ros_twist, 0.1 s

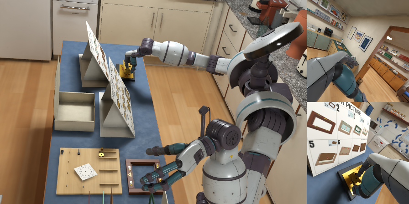R 639 -743 89, 0 0 -100, 65 -76 0, 18, tips 22 32 153, 23 85 155, 9 54 91. L 470 636 609, 90 3 -44, -2 -99 -11, 119, tips 21 14 152, 30 -130 154, 6 -130 154. Base. Camera 520 1418 1396, -3 -81 -58, -99 -7 15

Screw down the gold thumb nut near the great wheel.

right_twist: {linear: {x: -0.065, y: 0.035, z: -0.004}, angular: {x: 0.04, y: 0.06, z: -0.01}}
right_gripper: {position: 0.017}
right_thumb: {thumb_x: 0.000, thumb_y: 0.000, thumb_z: 0.000}
right_index: {index_x: 0.000, index_y: 0.000, index_z: 0.000}
right_middle: {middle_x: 0.000, middle_y: 0.000, middle_z: 0.000}
left_twist: {linear: {x: 0.000, y: 0.000, z: 0.000}, angular: {x: 0.00, y: 0.00, z: 0.00}}
left_gripper: {position: 0.119}
left_thumb: {thumb_x: 0.000, thumb_y: 0.000, thumb_z: 0.000}
left_index: {index_x: 0.000, index_y: 0.000, index_z: 0.000}
left_middle: {middle_x: 0.000, middle_y: 0.000, middle_z: 0.000}
cmd_vel: {linear: {x: 0.000, y: 0.000}, angular: {z: 0.00}}
